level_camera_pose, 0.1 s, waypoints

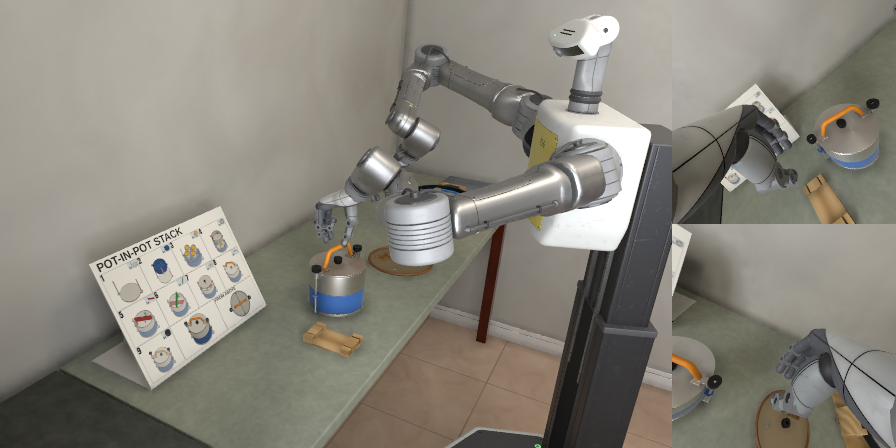R 152 553 1523, -2 100 0, -68 -1 73, 31, tips 15 27 134, 26 74 136, 7 74 135, -11 44 71. L 22 553 1234, 0 100 2, 82 1 -58, 31, tips 15 -27 134, 26 -74 135, 7 -75 135, -11 -44 71. Base. Camera 822, 1 39 92, 100 -4 0
R538638631498600500432499573031t500500500i500500500m500500500r500500500 L506638559500600502582501442031t500500500i500500500m500500500r500500500 B500500500

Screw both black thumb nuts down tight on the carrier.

R539638632499600500430499572031t500499500r500500499 L506638557500600501582500443031m499499500
